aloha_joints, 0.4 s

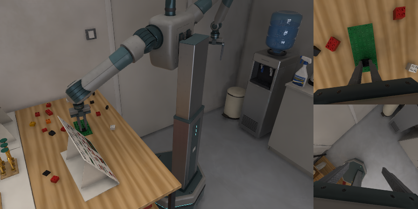R joints 35 145 -119 141 66 -18 73, -42 -538 326, 0 0 -100, -95 -31 0, 128. L joints 35 62 -73 97 -120 62 9, 455 447 35, 0 0 -100, -50 -87 0, 25. Torso joints 931. Base. Camera -671 1252 1030, 46 -71 -53, -84 -55 0
[0.619, 1.083, -1.272, 1.690, -2.095, 1.088, 0.149, 0.19, 0.616, 2.526, -2.073, 2.469, 1.154, -0.307, 1.272, 1.00, 0.931, 0.000, 0.000, 0.000]

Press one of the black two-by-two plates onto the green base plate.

[0.638, 1.080, -1.303, 1.680, -2.090, 1.072, 0.145, 0.00, 0.620, 2.525, -2.074, 2.469, 1.151, -0.310, 1.274, 1.00, 0.932, 0.000, 0.000, 0.000]
